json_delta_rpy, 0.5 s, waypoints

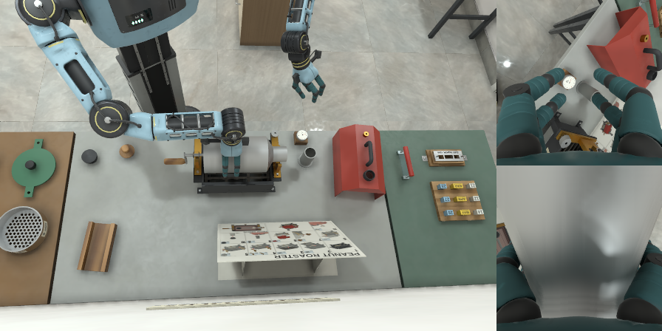R 466 35 1006, 1 0 -100, -86 51 -1, 112, tips 19 -67 129, 19 70 128, -19 70 128, -19 -67 129. L 423 404 1022, 47 22 -85, 84 18 51, 34, tips 19 25 131, 19 -25 132, -19 -25 131, -19 25 131. Base. Camera 803 -208 2026, -25 25 -93, 55 83 8

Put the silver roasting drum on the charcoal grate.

{"right": {"position": {"x": -0.5, "y": 0.3, "z": -10.1}, "rotation": {"roll": -0.1, "pitch": 0.4, "yaw": 0.0}, "grip": 0.95, "thumb": {"thumb_x": 0.0, "thumb_y": 28.6, "thumb_z": 6.0}, "index": {"index_x": 0.0, "index_y": -51.6, "index_z": 4.9}, "middle": {"middle_x": 0.0, "middle_y": -51.6, "middle_z": 4.9}, "ring": {"ring_x": 0.0, "ring_y": 47.6, "ring_z": 4.8}}, "left": {"position": {"x": -0.3, "y": -0.3, "z": 0.2}, "rotation": {"roll": -0.1, "pitch": 0.4, "yaw": 0.1}, "index": {"index_x": 0.0, "index_y": 0.3, "index_z": 0.2}, "middle": {"middle_x": 0.0, "middle_y": 0.3, "middle_z": -0.4}, "ring": {"ring_x": 0.0, "ring_y": -0.1, "ring_z": 0.0}}}
